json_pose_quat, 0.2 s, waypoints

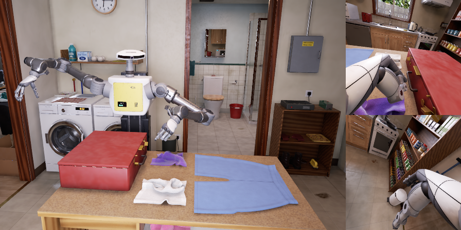R 378 -599 353, 0 0 -100, 87 -50 0, 104, tips 9 -10 133, 25 112 135, 7 113 135, -11 113 131. L 534 269 166, 12 -70 -71, -98 -17 0, 0, tips 22 -48 98, 18 -59 137, 6 -47 89, -11 -42 76. Base. Camera 2043 488 729, -96 -8 -27, -9 100 1
{"right": {"position": [0.378, -0.599, 0.353], "rotation": [0.000, -0.866, -0.500, 0.000], "gripper": 0.104, "thumb": [0.009, -0.010, 0.133], "index": [0.025, 0.112, 0.135], "middle": [0.007, 0.113, 0.135], "ring": [-0.011, 0.113, 0.131]}, "left": {"position": [0.534, 0.269, 0.166], "rotation": [0.248, 0.708, -0.593, 0.293], "gripper": 0.000, "thumb": [0.022, -0.048, 0.098], "index": [0.018, -0.059, 0.137], "middle": [0.006, -0.047, 0.089], "ring": [-0.011, -0.042, 0.076]}, "base": [0.000, 0.000, 0.000]}

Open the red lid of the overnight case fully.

{"left": {"gripper": 0.080, "thumb": [0.010, 0.005, 0.134], "index": [0.023, -0.109, 0.136], "middle": [0.006, -0.101, 0.135], "ring": [-0.014, -0.084, 0.131]}}
